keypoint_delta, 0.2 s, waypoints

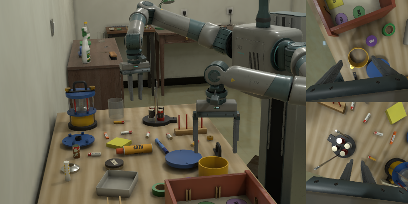R -94 572 1931, 0 100 0, -94 0 -35, 31. L 193 584 1346, 0 100 0, -100 0 5, 116. Base. Camera 688, -1 30 96, 100 3 0

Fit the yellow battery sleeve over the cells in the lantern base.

R429500536508500481492500517 L494517507500500503500501496 B500500500
